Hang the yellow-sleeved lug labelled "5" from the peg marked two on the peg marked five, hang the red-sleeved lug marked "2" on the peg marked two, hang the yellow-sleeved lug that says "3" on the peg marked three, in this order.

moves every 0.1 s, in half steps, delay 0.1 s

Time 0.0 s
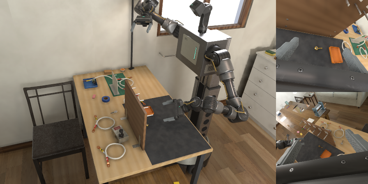C535 R506637631471548418409513540110e511625743 L549734535414546519500463593110e665727525

hold
R505502493498500499500 L500494496
R510504485497500497500 L500484489497498501500
R522512465492500493500 L497466475496494500500
R535518447486502491500 L496448460491490501500
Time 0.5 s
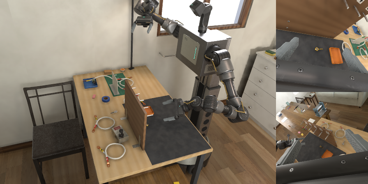C535 R508637629471547417410515540110e510625742 L549732533413546518499464593110e665726524

R546528430482502487500 L495430447489486502500
R555532418479502483500 L494420438489484502500
R559538413475504480500 L493410433486484503500
R560540414472506477500e477520402 L494408431486482503500
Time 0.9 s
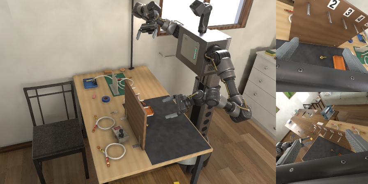C535 R520645611475537411414533538110e504628724 L548714520411546503489473596110e662713512

R560546420469504475500e479538402 L496410432486482503500
R562552427468504473500 L497410435484482503500
R563558436464500471500 L497408435484482503500
R567562442462494471500 L498406433485480505500
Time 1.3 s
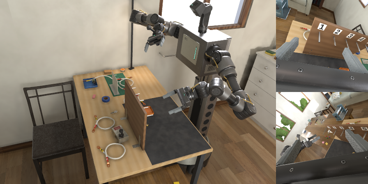C535 R531654596477522405423555531110e501635708 L547697507411544488478482596110e660700505

R557560457466490472500e489726455 L500422442488482504500e488442481
R542556473471488476500e516748491 L499438457490486503500e490458486
R532550484475486480500e546748509 L501450468490490503500e495464490
R517554494476484478500e572734529 L504458474492492503500
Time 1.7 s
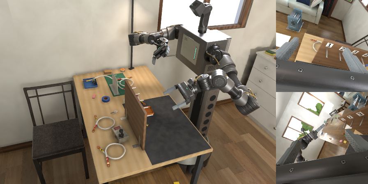C535 R544668587489503401436576510110e501689697 L547681495412540473466490594110e658685499

R497562501475480476500e585698558 L504468478495494502500
R474566512477480476500e573640579 L501482485497496501500
R456560520480484480500e546576582 L500492496
R455546522487490484500e524532567
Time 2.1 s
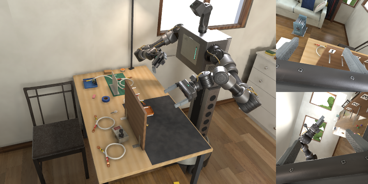C535 R541680588500490400449586492110e513715706 L548676491413538469463491593110e657682499

R468528516493494491500e512512543
R482514508e505504521
Re501502509
hold
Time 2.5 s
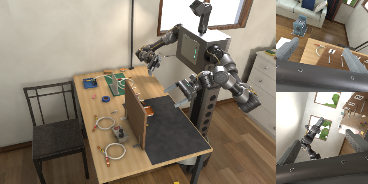C535 R535685591503486401454588486110e516720716 L548676491413538469463492593110e657682499

hold
hold
hold
Re504506500
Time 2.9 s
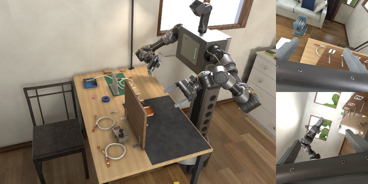C535 R535685591503486401454588486110e516720716 L547676491413538469463492593110e657682499

Re521528491
Re539548483
Re549556478
Re554554471 L500498500
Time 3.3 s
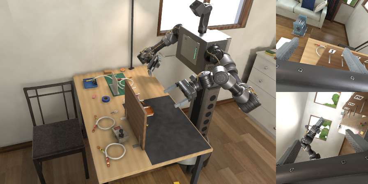C535 R535685591503486401454588486110e521725715 L547676491413538469463492593110e657682498

Re556552466
Re558548460
Re557544455
Re557538451
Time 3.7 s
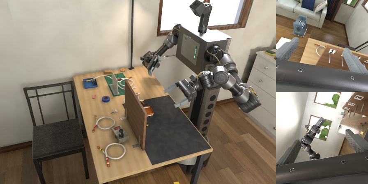C535 R535685591503486401454588486110e536739705 L547676491413538469463492593110e657682498

Re545526459
hold
hold
hold
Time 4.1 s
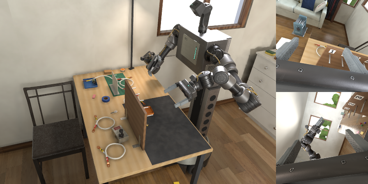C535 R535685591503486401454588486110e542742700 L548676491413538469463492593110e657682498

B500500499
B501500495
B502500487
B503500477
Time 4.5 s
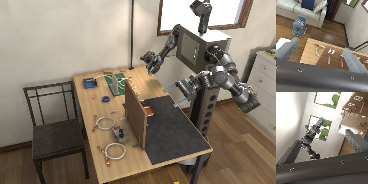C535 R535685592502486401454588486110e541742701 L546676492413538470464492593110e657682498

L495500502 B504500469
R497500503 B506500461
B507500454
L497500501 B508500448
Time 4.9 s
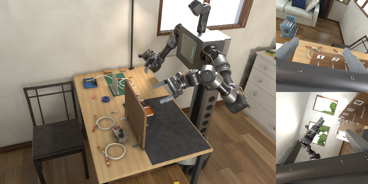C535 R526685601492486401453588491110e544742708 L528676501410538479474492596110e641682496

R499500502 B509500441
B510499434
R499500504 L499498504 B511499429
B511499425
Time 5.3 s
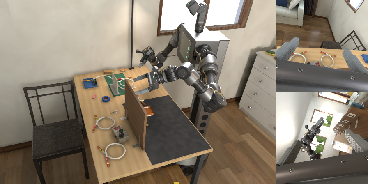C535 R513685623472486405452588501110e553742726 L493676525408538498495491599110e599682497

B512499423
L499500502 B512499421
B513499417
B512499416
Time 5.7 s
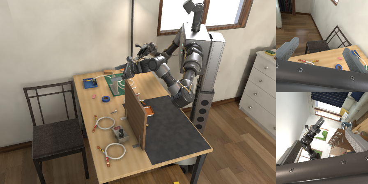C535 R504685648453486413453588511110e563742737 L464676556409538517515492598110e568682504

B512499417
B513499417
B513499420
B512499422
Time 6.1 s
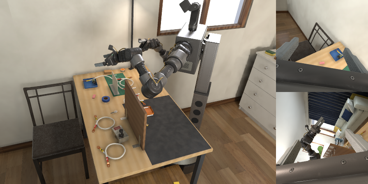C535 R501685679433486428458588522110e580742751 L439676600416538539539492592110e526682524

B511499426
B510499429
B510499435
L503498499 B509499440
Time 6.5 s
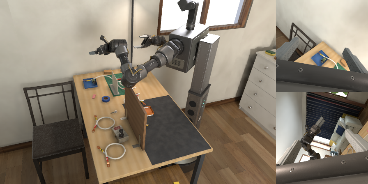C535 R504685706418486444463588531110e598742759 L426676642427538557558492581110e495682550

B508499447
L501500496 B507499453
B506499462
B505499469
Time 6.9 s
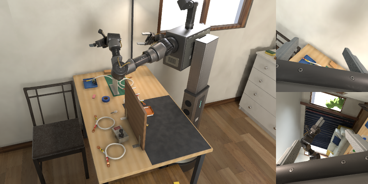C535 R510685724411486457469588536110e611742762 L423676673437538567570492571110e476682573

B503500477
R499500497 L499498497 B502500485
L500498494
hold
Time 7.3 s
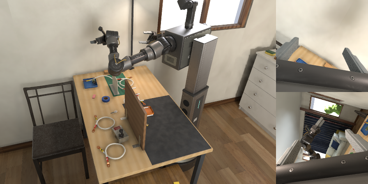C535 R513685731408486463471588538110e618742763 L423676685441538571574492567110e468682584

hold
R501500498
R500500500
hold
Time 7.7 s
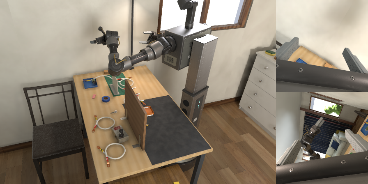C535 R513685730408486463471588538110e618742762 L424676684441538571574492567110e469682583

hold
hold
L492506503501494498460
L479516509504488495460
L461534517507478494460
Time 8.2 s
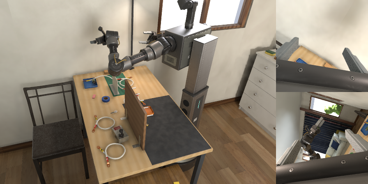C535 R513685730408486463471588538110e618742763 L422677684439538569572491569103e468683585

L447552523510468491460
L438568523511460489460
L432580521511452489465
L434590516510448491500
